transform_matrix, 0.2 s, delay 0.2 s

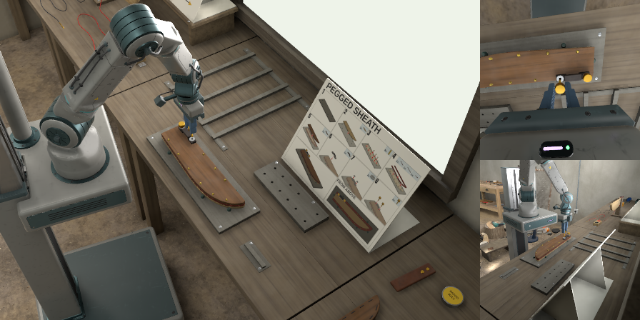R 405 56 904, 0 0 -100, -20 98 0, 19. Base. Camera 106 -1191 2190, 23 62 -75, 94 -35 -1
matrix: -0.981 -0.195 0.000 0.405 -0.195 0.981 -0.004 0.056 0.001 -0.004 -1.000 0.904; gripper: 0.019
base: 0.000 0.000 0.000

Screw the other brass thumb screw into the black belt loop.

matrix: -0.981 -0.195 0.001 0.405 -0.195 0.981 -0.004 0.056 0.000 -0.004 -1.000 0.901; gripper: 0.000
